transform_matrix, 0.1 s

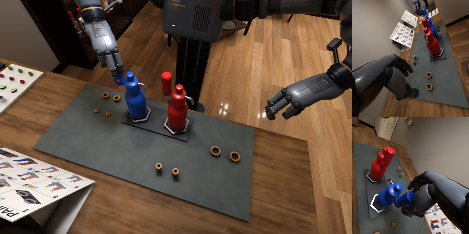R 512 -168 300, 1 -2 -100, 76 64 -1, 49, tips 17 14 124, 26 79 125, 6 80 125, -13 41 66. L 539 368 308, 0 0 -100, -51 86 0, 48, tips 17 -15 124, 26 -79 124, 6 -79 125, -13 -40 66. Base. Camera 910 147 704, -54 -13 -83, -28 96 4
right matrix: -0.645 0.764 0.011 0.512 0.764 0.645 -0.023 -0.168 -0.025 -0.007 -1.000 0.300; gripper: 0.049; thumb: 0.017 0.014 0.124; index: 0.026 0.079 0.125; middle: 0.006 0.080 0.125; ring: -0.013 0.041 0.066
left matrix: -0.859 -0.512 0.003 0.539 -0.512 0.859 0.000 0.368 -0.003 -0.002 -1.000 0.308; gripper: 0.048; thumb: 0.017 -0.015 0.124; index: 0.026 -0.079 0.124; middle: 0.006 -0.079 0.125; ring: -0.013 -0.040 0.066
base: 0.000 0.000 0.000

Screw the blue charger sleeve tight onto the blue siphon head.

right matrix: -0.877 0.479 0.012 0.513 0.479 0.878 -0.013 -0.168 -0.016 -0.006 -1.000 0.301; index: 0.027 0.079 0.124
left matrix: -0.859 -0.512 0.003 0.540 -0.512 0.859 0.000 0.368 -0.002 -0.001 -1.000 0.308; gripper: 0.047; thumb: 0.017 -0.015 0.123; ring: -0.013 -0.040 0.067
